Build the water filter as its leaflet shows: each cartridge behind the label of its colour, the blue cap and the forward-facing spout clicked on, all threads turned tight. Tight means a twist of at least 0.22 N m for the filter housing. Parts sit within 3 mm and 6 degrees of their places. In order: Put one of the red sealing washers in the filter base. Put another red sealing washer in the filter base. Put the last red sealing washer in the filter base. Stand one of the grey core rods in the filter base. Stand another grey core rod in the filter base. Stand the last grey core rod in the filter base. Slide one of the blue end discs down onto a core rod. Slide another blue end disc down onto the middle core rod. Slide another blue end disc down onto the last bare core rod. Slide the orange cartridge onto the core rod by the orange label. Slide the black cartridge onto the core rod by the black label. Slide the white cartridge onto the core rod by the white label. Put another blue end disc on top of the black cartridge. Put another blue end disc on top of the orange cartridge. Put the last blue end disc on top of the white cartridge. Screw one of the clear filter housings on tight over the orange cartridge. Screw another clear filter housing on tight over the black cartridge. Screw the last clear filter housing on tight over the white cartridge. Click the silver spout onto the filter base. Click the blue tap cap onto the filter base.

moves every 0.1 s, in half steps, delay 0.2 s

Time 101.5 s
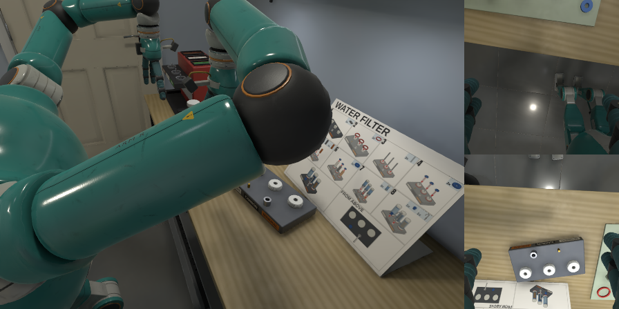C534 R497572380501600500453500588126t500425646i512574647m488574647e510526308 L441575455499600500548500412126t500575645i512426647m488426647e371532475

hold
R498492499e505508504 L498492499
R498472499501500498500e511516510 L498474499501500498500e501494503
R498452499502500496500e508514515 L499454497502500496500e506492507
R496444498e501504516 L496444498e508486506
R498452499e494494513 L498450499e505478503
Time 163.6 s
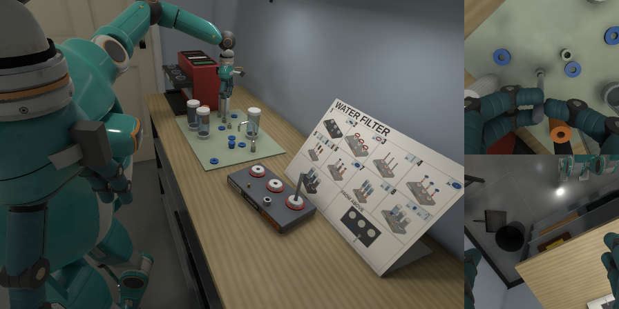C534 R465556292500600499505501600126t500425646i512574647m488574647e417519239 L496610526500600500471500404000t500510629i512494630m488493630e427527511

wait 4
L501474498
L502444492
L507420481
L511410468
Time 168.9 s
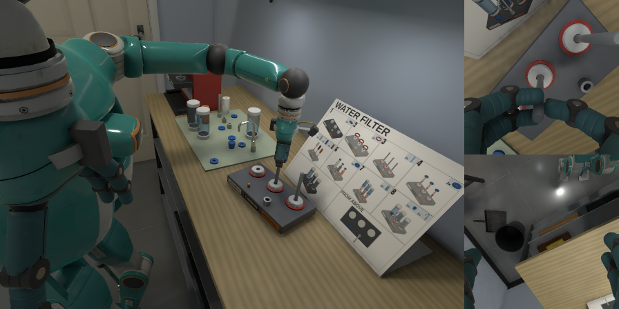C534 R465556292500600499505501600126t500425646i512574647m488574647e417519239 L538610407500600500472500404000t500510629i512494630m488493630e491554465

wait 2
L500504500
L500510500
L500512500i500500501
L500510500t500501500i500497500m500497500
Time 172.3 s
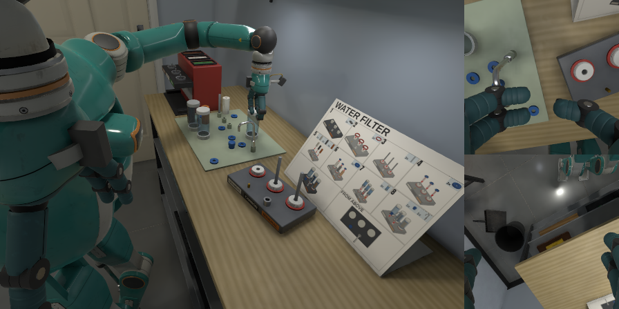C534 R465556292500600500505500600126t500425646i512574647m488574647e417519239 L522595452500600500519500402021t500520630i512481631m488482631e463542499

L458504617502466501500
L459504615500466500500
L458504617500464500500
L459506615500466500500
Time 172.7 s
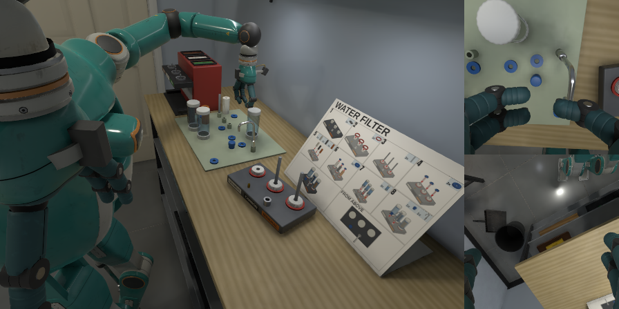C534 R465556292500600500505500600126t500425646i512574647m488574647e417519239 L513596477500600500543500410021t500520630i512481631m488482631e445536508

L461506616500466500500
L461506616500464500500
L459506615502464501500
L459508615502466501500
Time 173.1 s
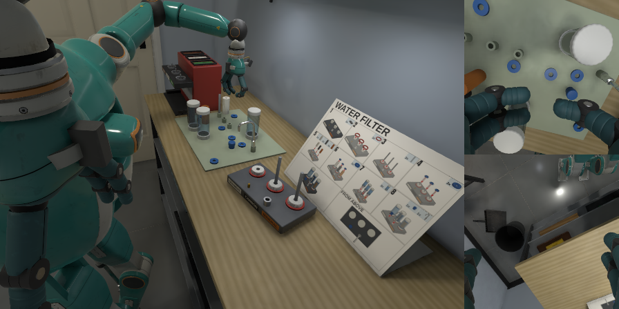C534 R465556292500600499505501600126t500425646i512574647m488574647e417519239 L504597502500600500565500424021t500520630i512481631m488482631e430527510

L459514615500466500500
L463530606500470500500
L469544589502474501500
L479550559502482501500
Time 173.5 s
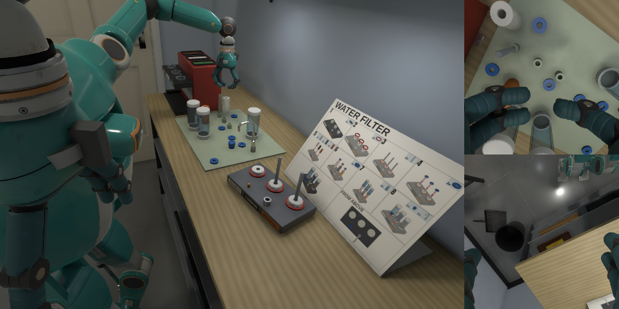C534 R465556292500600499505501600126t500425646i512574647m488574647e417519239 L495599527500600500582500443021t500520630i512481631m488482631e424523510

L488546530
L498530510501498498500
L499510502
hold
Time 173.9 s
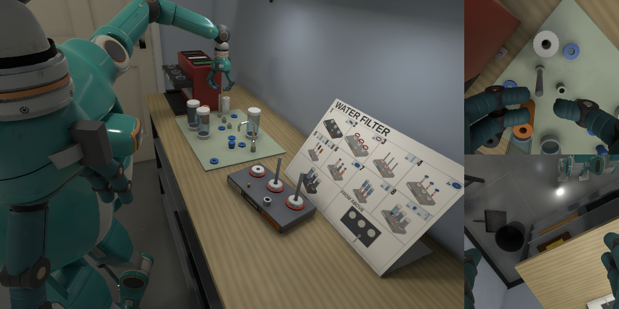C534 R465556292500600499505501600126t500425646i512574647m488574647e417519239 L490608540500600500589500455021t500520630i512481631m488482631e426526511

hold
L503518499
L503536499
L503542499
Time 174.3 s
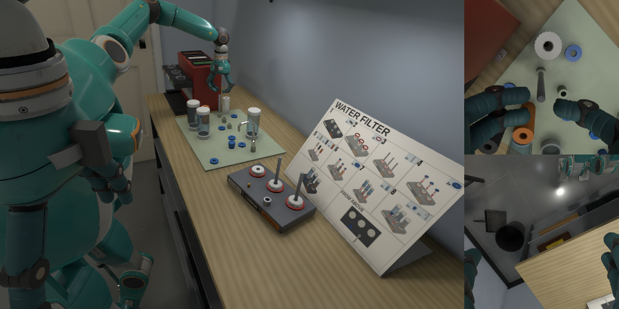C534 R465555292500600499505501600126t500425646i512574647m488574647e417519239 L490610541500600500589500455021t500520630i512481631m488482631e426527511

L500536500
L498522499
hold
hold
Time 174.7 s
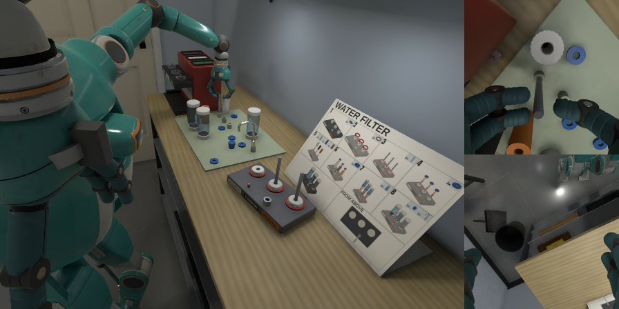C534 R465556292500600499505501600126t500425646i512574647m488574647e417519239 L490617540500600500589500455021t500520630i512481631m488482631e428530511

Lt500495500i500504500m500504500
Lt500494500i500505500m500505500
Li500505500m500505500
Lt500496500i500505500m500505500
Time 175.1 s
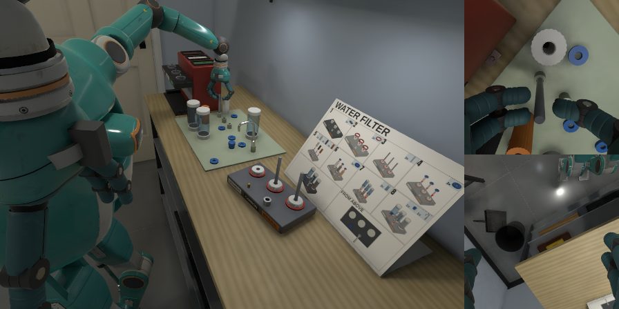C534 R465556292500600499505501600126t500425646i512574647m488574647e417519239 L490618540500600500589500455017t500518630i512483631m488483631e428530512

Lt500497500i500505500m500505500
Lt500497500i500505500m500505500
Lt500497500i500505500m500505500
Lt500496500i500505500m500505500
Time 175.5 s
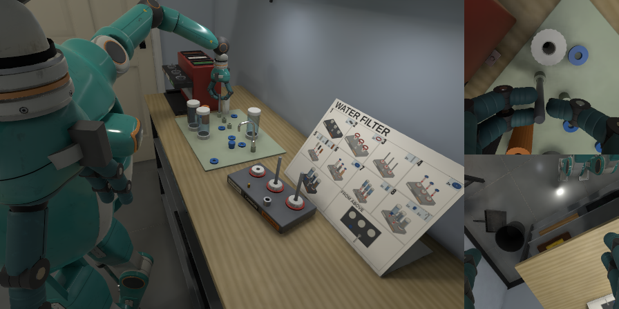C534 R465556292500600499505501600126t500425646i512574647m488574647e417519239 L490618540500600500589500455006t500513630i512489631m488489631e428530512

Lt500501500i500503500m500501500
Lt500500499i500500499m500501499
hold
L502498501t500497499i500501499m500502499
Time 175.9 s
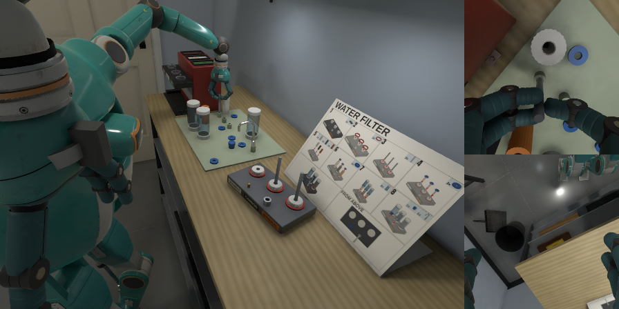C534 R465556292500600499505501600126t500425646i512574647m488574647e417519239 L490618540500600500589500455001t500511630i512494631m488492631e428530512

L502492501
L500482500
L500474500
L500468500
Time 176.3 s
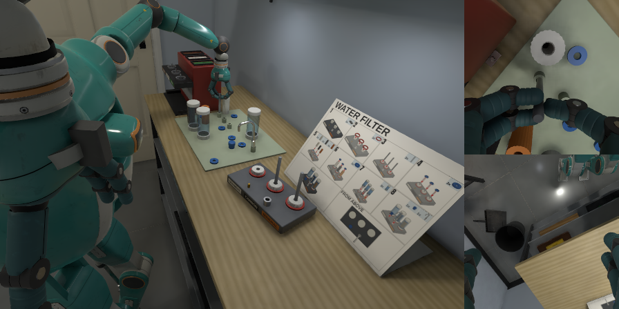C534 R465556292500600499505501600126t500425646i512574647m488574647e417519239 L490617540500600500589500455000t500510629i512494630m488493631e428530511

L500468500m500502499
L500478500
hold
hold
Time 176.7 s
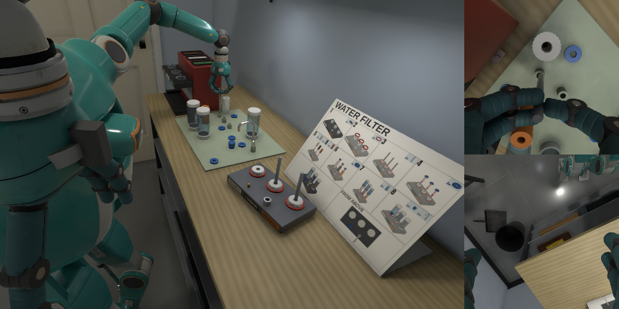C534 R465555292500600499505501600126t500425646i512574647m488574647e417519239 L490611540501600500589500455000t500510629i512494630m488493631e426527511

hold
L507490477
L516478448
L524464421
L530458404499500502500
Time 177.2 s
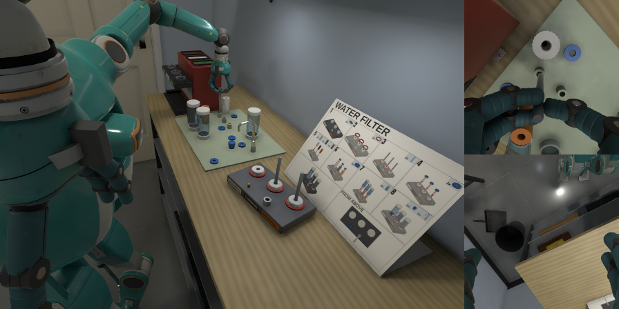C534 R465556292500600499505501600126t500425646i512574647m488574647e417519239 L491610539500600500589500455000t500510630i512494630m488493631e426527511

L533452392
L533452387
L533452387
L533452387
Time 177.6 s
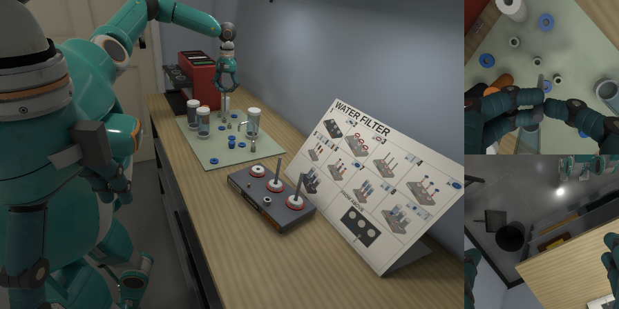C534 R465556292500600499505501600126t500425646i512574647m488574647e417519239 L497601519500600500589500455000t500510630i512494630m488493631e425524510

L534450386e543518498
L533452387e554518494
L536450382e567522490
L533452383e575528487
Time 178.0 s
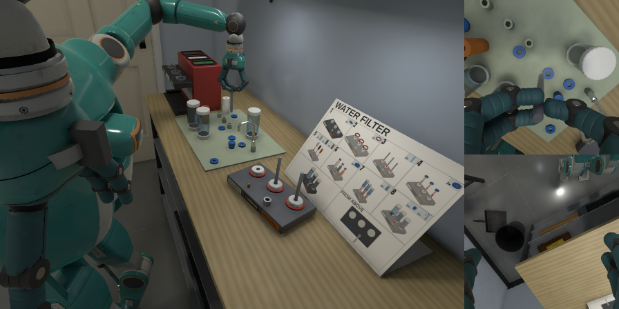C534 R465556292500600499505501600126t500425646i512574647m488574647e417519239 L504591496500600501589500455000t500510630i512494630m488493631e431527510

L533458387
L534460386
L535464384
L536472382
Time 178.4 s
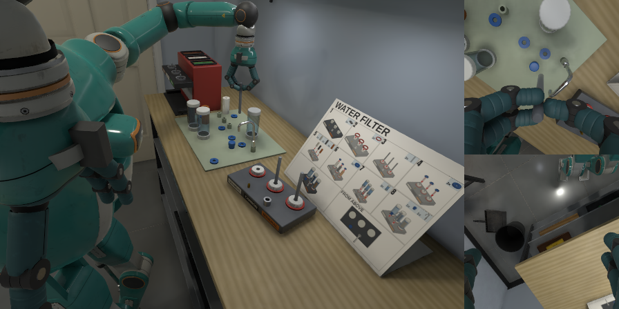C534 R465556292500600499505501600126t500425646i512574647m488574647e417520239 L511581471500600501589500455000t500510630i512494630m488493631e447532507

L535484384
L533496387e577498435
L527514400e561492440
L525530414e551502449
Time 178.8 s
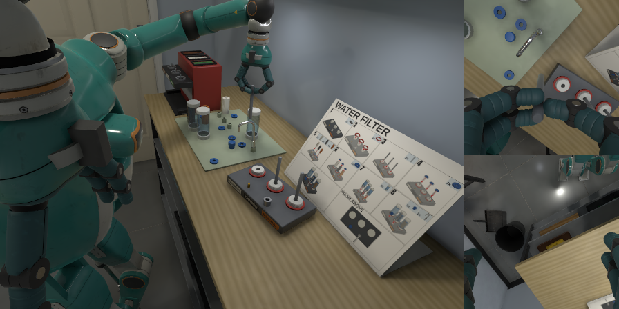C534 R465555292500600499505501600126t500425646i512574647m488574647e417520239 L519574446500600501589500455000t500510630i512494630m488493631e467536495

L521558432e541524460
L516570448
L509584467498502499500
L505596480
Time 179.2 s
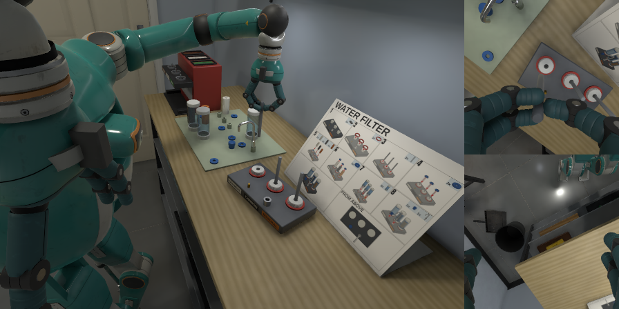C534 R465556292500600499505501600126t500425646i512574647m488574647e417520239 L524581427500600501589501455000t500510630i512494630m488493631e479537484

L502584492
L501562498
L500532500
hold
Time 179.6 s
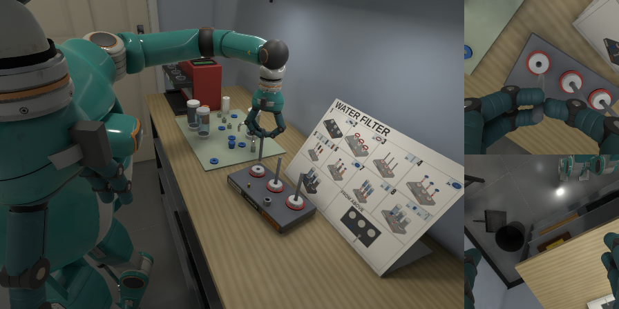C534 R465556292500600499505501600126t500425646i512574647m488574647e417519239 L526599422500600500589500454000t500510630i512494630m488493631e481546482

hold
L499500502
hold
hold
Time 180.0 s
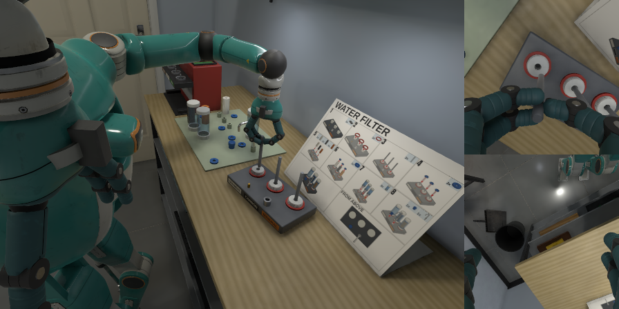C534 R465555292500600499505501600126t500425646i512574647m488574647e417519239 L526603422500600500589500454000t500510630i512494630m488493631e481548482

L501502503
L499502506
L500504509
L500504509
L498506508
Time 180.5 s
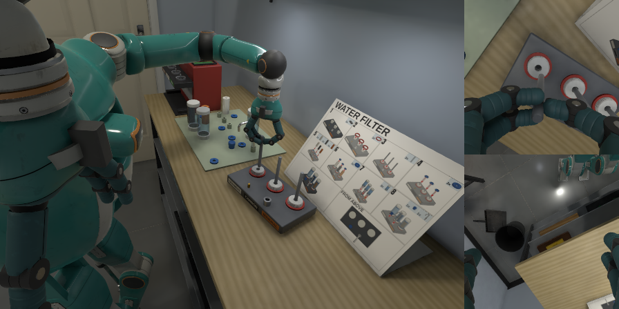C534 R465556292500600499505501600126t500425646i512574647m488574647e417519239 L526604423500600500589500454000t500510630i512494630m488493631e481548482

L498508508
L499508506
L500510504
L501510503
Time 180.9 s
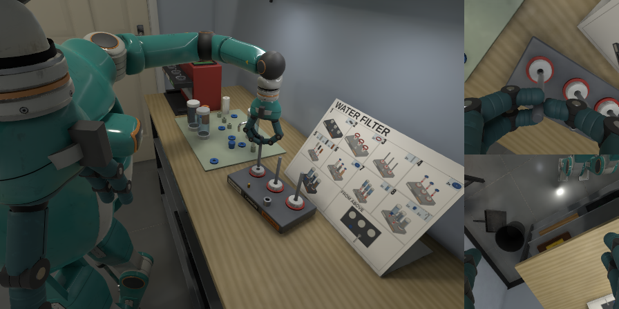C534 R465556292500600499505501600126t500425646i512574647m488574647e417519239 L526605425500600500589500454000t500510630i512494630m488493631e480549484

L499510502
L500510500
L500512500
L502510501
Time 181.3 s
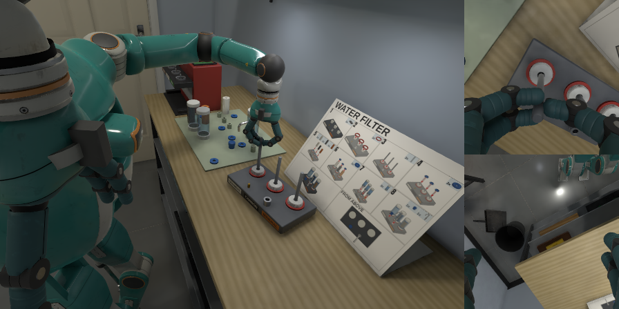C534 R465556292500600499505501600126t500425646i512574647m488574647e417519239 L526607425500600500589500454000t500510630i512494630m488493631e480549484

L503510504
L504510502
L504510502
L502508501
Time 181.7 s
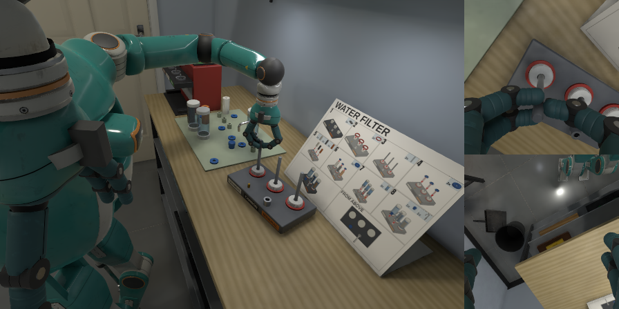C534 R465556292500600499505501600126t500425646i512574647m488574647e417519239 L526609426500600500589500454000t500510630i512494630m488493631e479550484

hold
hold
hold
L500504500
